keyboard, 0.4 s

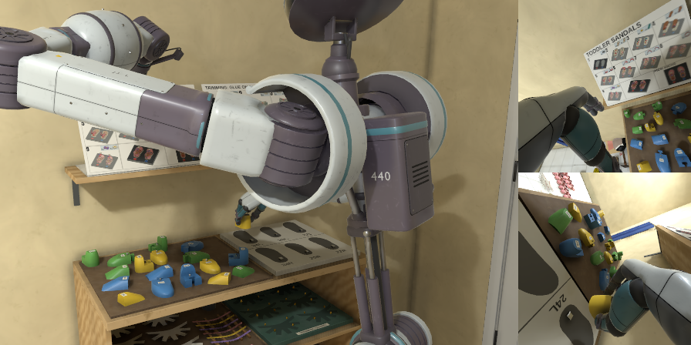R -51 577 1767, -32 83 47, -83 0 -55, 20, tips 21 29 153, 23 84 155, 9 55 80. L -348 168 1350, 0 100 0, 77 0 -64, 119, tips 22 14 152, 30 -130 154, 6 -130 154. Camera 688, 0 22 98, 100 0 0

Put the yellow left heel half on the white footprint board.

R> d81 f4 w61 e3 x15 middle 0 1 -2
